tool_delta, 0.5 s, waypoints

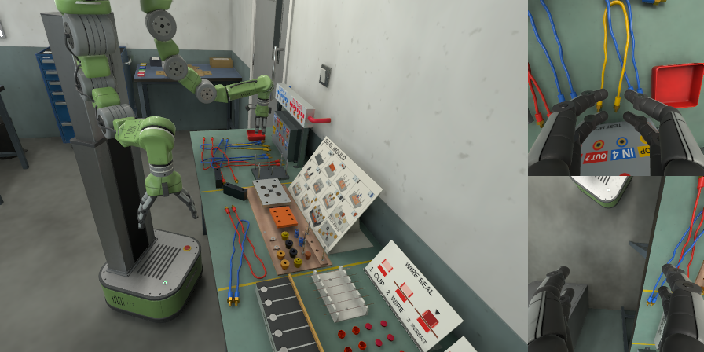R -241 569 678, 0 100 0, 93 0 36, 126, tips 18 -74 147, 18 74 147, -18 74 147, -18 -74 147. L 18 654 1533, -5 100 -1, -8 1 100, 22, tips 18 19 146, 18 -19 147, -18 -19 147, -18 19 147. Base. Camera 756, 3 52 85, 100 -6 0

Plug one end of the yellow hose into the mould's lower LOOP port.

R500500500 L481507549499498513501t500501501i500500500m500500500r500500500 B500500500
